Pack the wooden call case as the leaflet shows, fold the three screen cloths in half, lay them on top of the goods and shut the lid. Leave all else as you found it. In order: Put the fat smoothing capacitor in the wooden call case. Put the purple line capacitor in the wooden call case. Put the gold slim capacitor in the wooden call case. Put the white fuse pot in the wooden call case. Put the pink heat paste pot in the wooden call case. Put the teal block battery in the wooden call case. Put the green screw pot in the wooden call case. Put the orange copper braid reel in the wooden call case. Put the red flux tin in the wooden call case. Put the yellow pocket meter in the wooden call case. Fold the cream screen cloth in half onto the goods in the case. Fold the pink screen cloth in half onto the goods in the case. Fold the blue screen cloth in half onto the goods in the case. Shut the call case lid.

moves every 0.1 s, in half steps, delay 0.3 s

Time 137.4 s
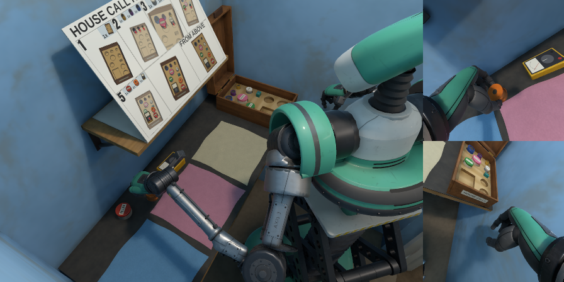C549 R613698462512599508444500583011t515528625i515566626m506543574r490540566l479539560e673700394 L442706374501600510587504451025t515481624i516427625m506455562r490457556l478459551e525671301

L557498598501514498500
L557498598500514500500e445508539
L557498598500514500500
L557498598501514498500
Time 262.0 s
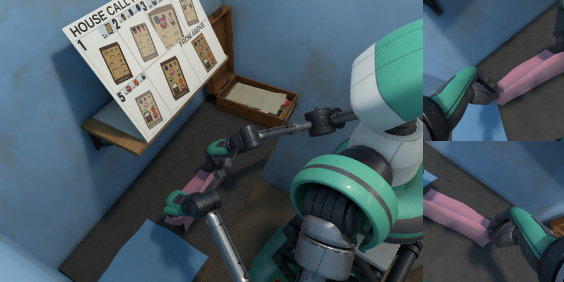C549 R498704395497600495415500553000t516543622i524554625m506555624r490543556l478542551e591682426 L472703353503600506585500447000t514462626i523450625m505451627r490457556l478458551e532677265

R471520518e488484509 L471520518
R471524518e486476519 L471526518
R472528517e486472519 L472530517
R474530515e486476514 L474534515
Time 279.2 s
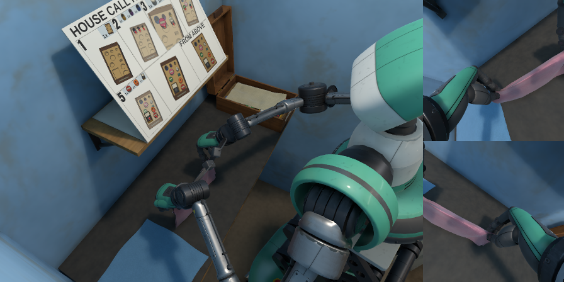C549 R490697398499600493414503551000t516536625i524551626m507551625r490543556l478542551e582662437 L466698356506600504586497449000t515462626i524450626m506448626r490457556l478458551e521672268

hold
hold
hold
hold
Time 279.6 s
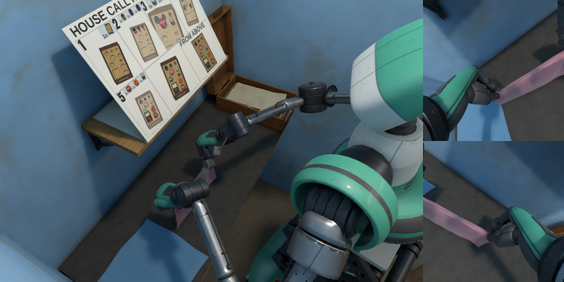C549 R490697398499600493414503551000t516536625i524551626m507551625r490543556l478542551e582662437 L466697356506600504586497449000t515462626i524450626m506448626r490457556l478458551e521672268

hold
hold
hold
hold
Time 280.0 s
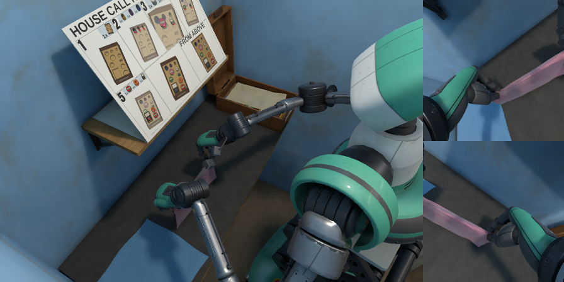C549 R490697398499600493414503551000t516536625i524551626m507551625r490543556l478542551e582662437 L466697356506600504586497449000t515462626i524450626m506448626r490457556l478458551e521672268

hold
hold
hold
R504500499498500501500 L499498503501502502500
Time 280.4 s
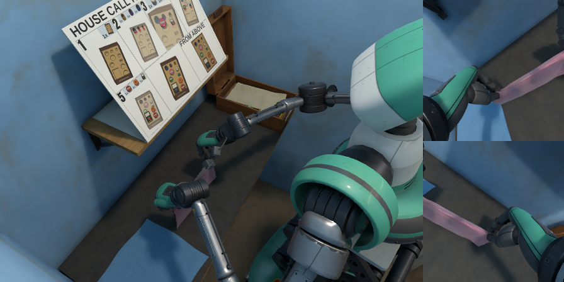C549 R490697398499600493414503551000t516536625i524551626m507551625r490543556l478542551e582662437 L466697356506600504586497449000t515462626i524450626m506448626r490457556l478458551e521672268

R506500500 L498498505499504503500
R510498503498500501500 L498500507499506503500
R510498503499500503500 L497500510501508502500
R514498503497500503500 L498500512501512504500
R516498502497500503500 L497498514500514506500
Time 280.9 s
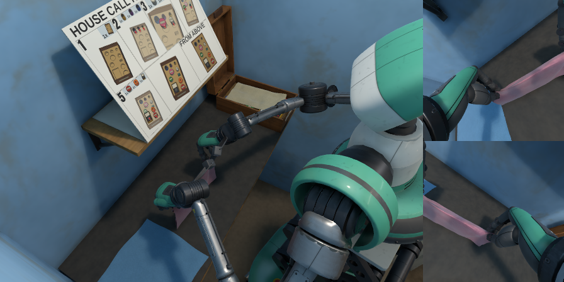C549 R491697398499600493414503551000t516536625i524551626m507551625r490543556l478542551e583662437 L466697356505600504585498448000t515462626i524450626m506448626r490457556l478458551e521672268

R519498503494500502500 L497498519500516506500
R520498503494500502500 L495498521500516506500
R520498503495502504500 L495500521500518506500
R520498501497502503500 L496500523501518508500
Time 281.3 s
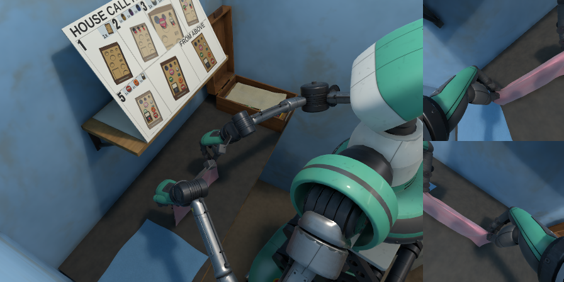C549 R493697398497600491414502551000t516536625i524551626m507551625r490543556l478542551e586664439 L465697359502600504581500441000t515462626i524450626m506448626r490457556l478458551e520671268

R520498501496502501500 L496498523503518507500
R520498501496502501500 L499498524503518507500
R520498501 L499500524501518508500
R519498499499504503500 L499500524501518508500
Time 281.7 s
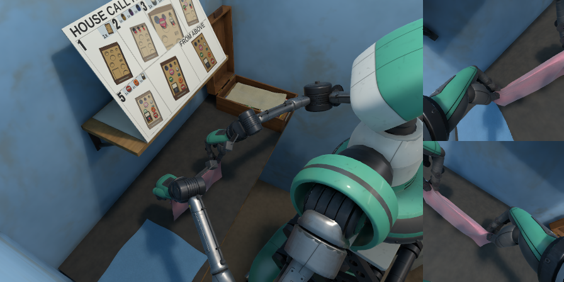C549 R497696399494599487414502552000t516536625i524551626m507551625r490543556l478542551e590666442 L464697363498600504573504432000t514462626i524450626m506448626r490457556l478458551e517670269

R519498499 L499498524501518508500
R518498497498504501500e508498510 L499498524501518508500
R518498497500504500500e507498508 L500500526501518508500
R516498498500506500500i497490496 L500500526504518509500
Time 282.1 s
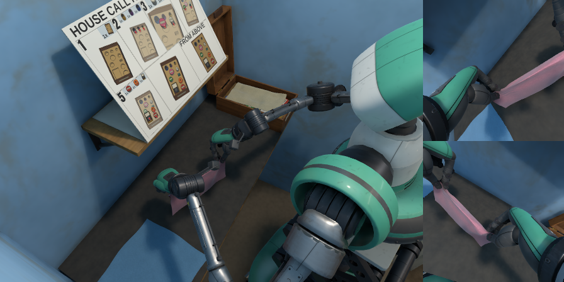C549 R501696399493599486415502553000t516536625i524551626m507551625r490543556l478542551e593667444 L464697368494600505565508424000t514462626i524450626m506448626r490457556l478458551e514669271

R516496498500506500500 L500498526504518509500
R516496498500506500500 L501500525502518510500
R516498498500506500500 L501500525502518510500
R516498496498506501500 L502500527502518510500
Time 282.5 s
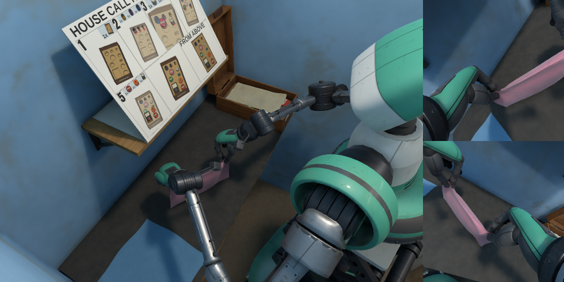C549 R504696398492599486417501556000t516536625i525551626m507551625r490543556l478542551e594667445 L463698373489599507553512416000t514462626i524450625m506448626r490457556l478458551e512668272

R514498497500506500500 L503500525502516510500
R512498497500506500500 L503498525502516510500
R511498496501506502500 L502498521504514509500
R511498496500506500500 L503500518504512509500
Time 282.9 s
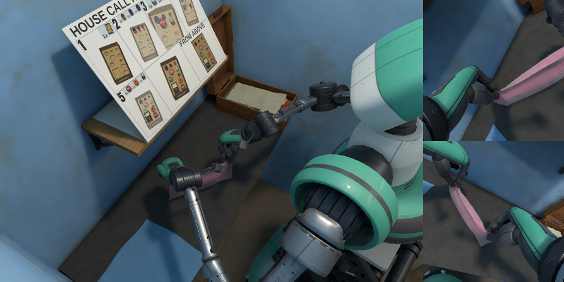C549 R507695398491599486420501559000t516537625i525551626m507551625r490543556l478542551e596668445 L464698379483598510541516410000t514462626i524450625m506448626r490457556l478458551e510668274

R509498496500504500500 L503502514503510507500
R506498498500504500500 L501500513502508506500
R504498499 L500500511501506504500
R504498499 L501498508
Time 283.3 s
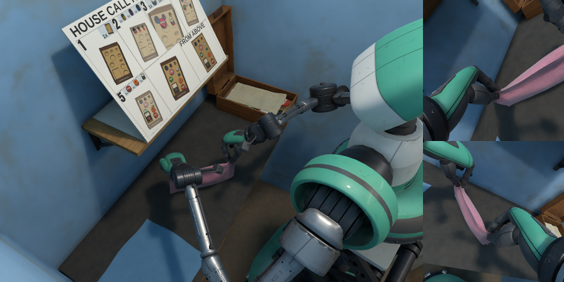C549 R510695397489598486423500564000t516537625i525552626m507551625r490543556l478542551e596669445 L464697384477596514529520407000t514462626i524450625m506448626r490457556l478458551e509669276

R504498499500500500500 L501498504501502502500
hold
hold
L497500499
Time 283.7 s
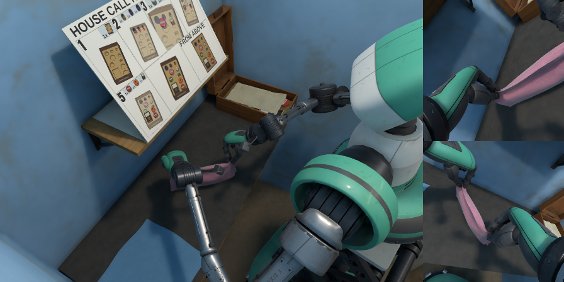C549 R511695397489598486424500565000t516537625i525552626m507551625r490543556l478542551e596669444 L464698387475596516524522406000t514462626i524450625m506448626r490457556l478458551e509669277

hold
hold
hold
hold
hold
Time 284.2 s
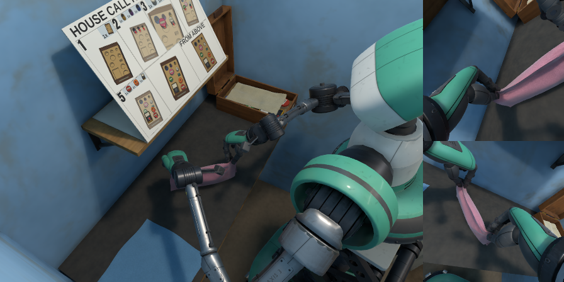C549 R511695397489598487424500565000t516537625i525552626m507551625r490543556l478542551e596669444 L465698387475595516524522405000t514462626i524450625m506448626r490457556l478458551e509669277

Re503520486
Re508542471
Re512552459
Re512552454
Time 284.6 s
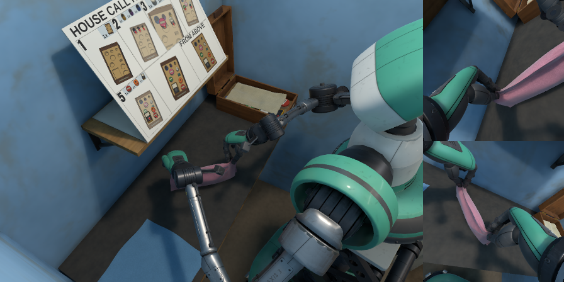C549 R511695397489598487424500565000t516537625i525552626m507551625r490543556l478542551e596669444 L465698387475595516524522405000t514462626i524450625m506448626r490457556l478458551e509669277

Re512546454
hold
hold
hold
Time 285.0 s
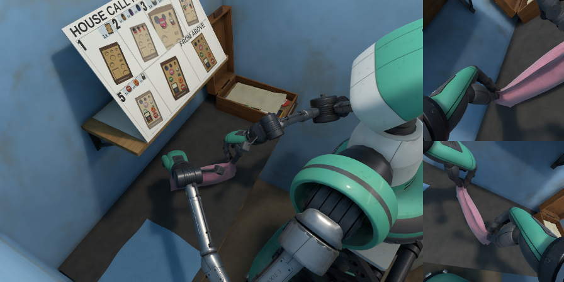C549 R511694397489598486424500565000t516537625i525552626m507551625r490543556l478542551e598679437 L465698387475595516524522405000t514462626i524450625m506448626r490457556l478458551e509669277

hold
B500500498
B501501490
B503501478
B506502465
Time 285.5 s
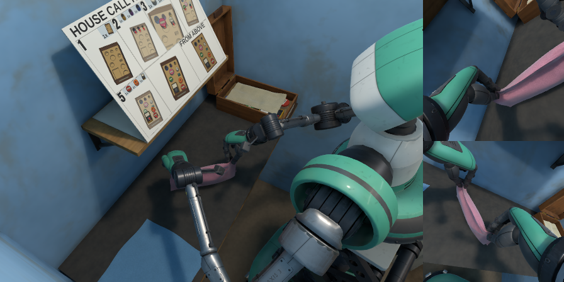C549 R511695397489598486424500565000t516537625i525552626m507551625r490543556l478542551e599682434 L465698387475595516524522405000t514462626i524450625m506448626r490457556l478458551e509669277

B508503453
B509504443
B510504434
R502500499 B511504428
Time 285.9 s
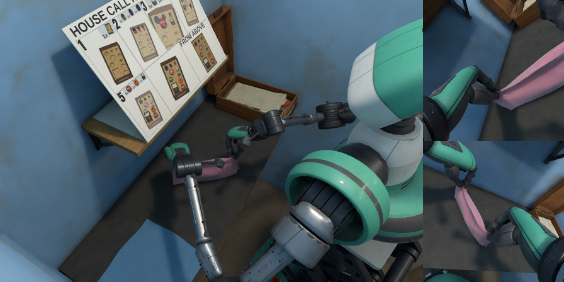C549 R513694404487598487429500571000t516537625i525552626m507551625r490543556l478542551e603682434 L466697397476595518517522404000t514462626i524450625m506448626r490457556l478458551e504669283

B512504423
B513504420
B513504419
B513504421
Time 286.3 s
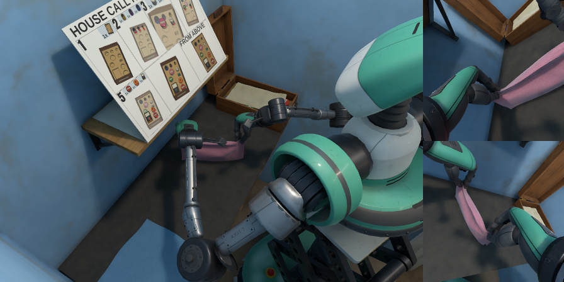C549 R520695420486598490442500581000t516537625i525552626m507551625r490543556l478542551e615682435 L473698421479595522500522403000t514462626i524450625m506448626r490457556l478458551e490669305

B512504426
B511504432
B509503439
B508503448
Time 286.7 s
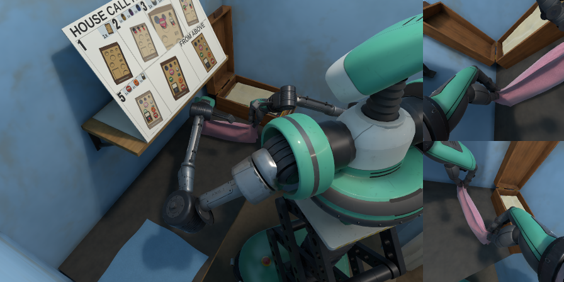C549 R536695442483598494465500594000t516537625i525552626m507551625r490543556l478542551e630682433 L491698456486595526475522406000t513462626i524451625m506448626r490457556l478458551e478669335

B506502460
B504502472
L498498499 B502501485
hold
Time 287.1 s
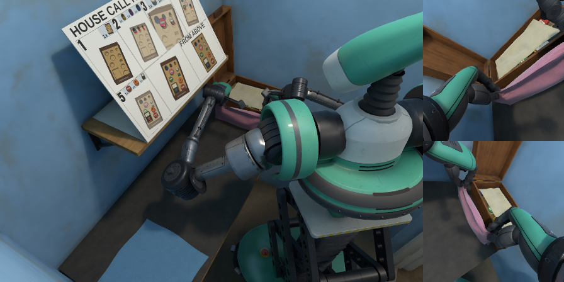C549 R550695454483598496481500598000t516537625i525552626m507551625r490543556l478542551e641682429 L507698475490595528460522411000t513462626i524451625m506448626r490457556l478458551e474669360

hold
hold
hold
hold
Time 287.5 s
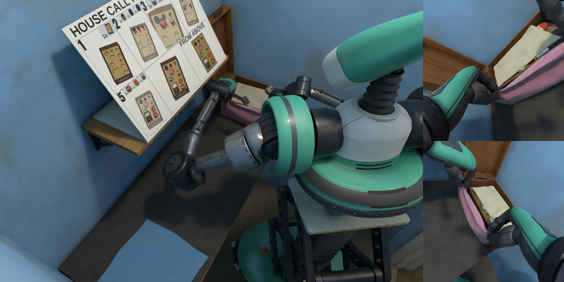C549 R553695456482598497485500599000t516537625i525552626m507551625r490543556l478542551e644682427 L511698479491595529456522413000t513462626i524451625m506448626r490457556l478458551e474669367

L500500500
hold
hold
hold
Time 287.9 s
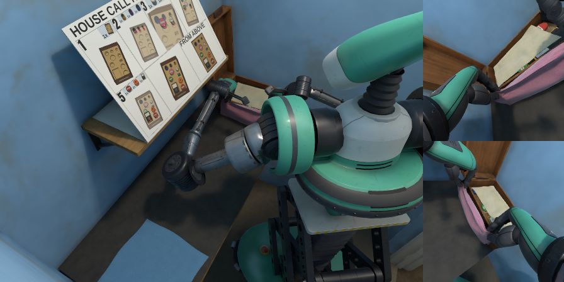C549 R553695456482598497485500599000t516537625i525552626m507551625r490543556l478542551e644682427 L511698479491595529456522413000t513462626i524451625m506448626r490457556l478458551e474669367

hold
hold
hold
hold
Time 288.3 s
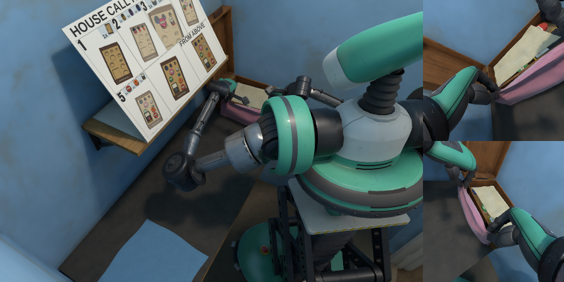C549 R553695456483598497485500599000t516537625i525552626m507551625r490543556l478542551e644682427 L512698479491595529456522413000t513462626i524451625m506448626r490457556l478458551e474669367

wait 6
R503500504 L502498505
R506500510 L506500510
R509502516 L509502516
R513504523 L512504520502500501500
R516504526 L516504526
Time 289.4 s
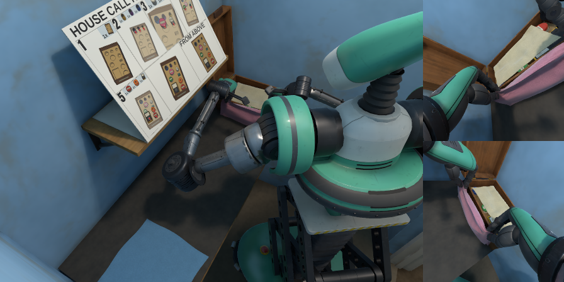C549 R553695456483598497485500599000t516537625i525552626m507551625r490543556l478542551e644682427 L512698479491595529456522413000t513462626i524451625m506448626r490457556l478458551e474670367

R518504530 L518504530501498503500
R520506535500502500500 L520504535
R521508538 L521506538
R521508541 L522508539
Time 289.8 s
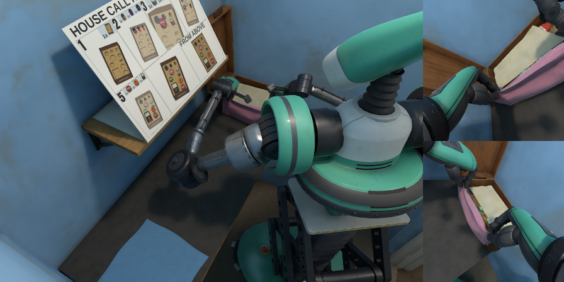C549 R555695461483598497485500599000t516537625i525552626m507551625r490543556l478542551e646682428 L514698483491595529456523413000t513462626i524451625m506448626r490457556l478458551e476673372

R523508542 L524506540
R523508542500502500500 L521506541500500500500
R522508539498502499500 L521506541496500500500
R520508535496502498500 L518506539488500501500
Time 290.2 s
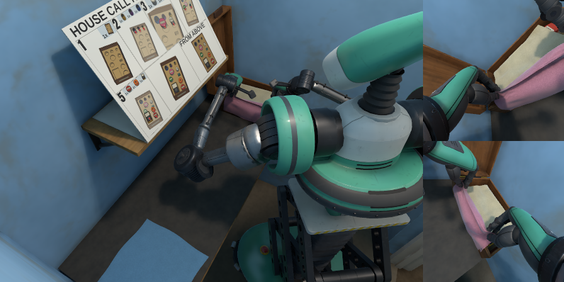C549 R559697468483598497486501599000t516537625i525552626m507551625r490543556l478542551e650681428 L518700491490595529457522412000t513462626i524451625m506448626r490457556l478458551e481677380

R516508533496502498500 L517504536484500501500
R514506530495502497500 L514504533484500501500
R514506525494502499500e504488509 L514504530484500501500
R512504524496502500500 L513504527484500501500
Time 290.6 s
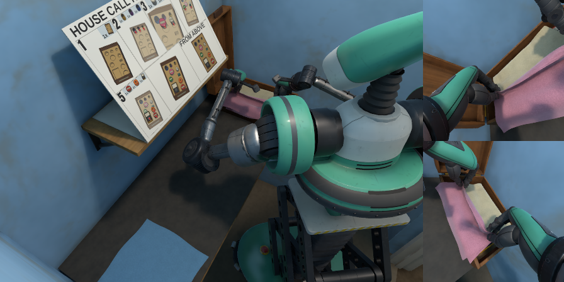C549 R564699476483599496487502599000t516537625i525552626m507551625r490543556l478542551e652680429 L523701499489596525457518412000t513462626i524451625m506448626r490457556l478458551e487679390

R512506524496502498500 L513504527482500500500
R510508523496502498500 L512504529481502501500
R510508523497502496500 L512504529483502502500
R510508523497502496500 L511506526485502503500
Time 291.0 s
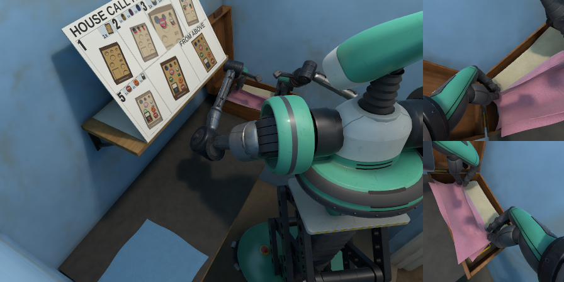C549 R566700482484598492488506599000t516537625i525552626m507551625r490543556l478542551e653678430 L526702505489599513457507410000t513462626i524451625m506448626r490457556l478458551e492677401

R508506520497504496500 L510506523485502503500
R505504516 L509504521486504501500
R504504514499502497500 L507504517488504501500
R505504512499502497500 L505504512490502502500
